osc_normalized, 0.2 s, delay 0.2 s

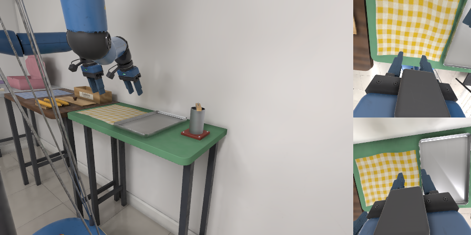R 472 56 133, 43 5 -90, 12 -99 0, 47. L 353 184 130, 24 0 -97, 2 -100 1, 47. Camera -129 -643 289, 77 56 -30, 60 -80 5

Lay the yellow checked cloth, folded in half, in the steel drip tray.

[0.148, 0.272, -0.002, -0.002, 0.025, -0.003, 0.01, 0.000, 0.001, 0.000, -0.003, 0.000, 0.013, -0.01]
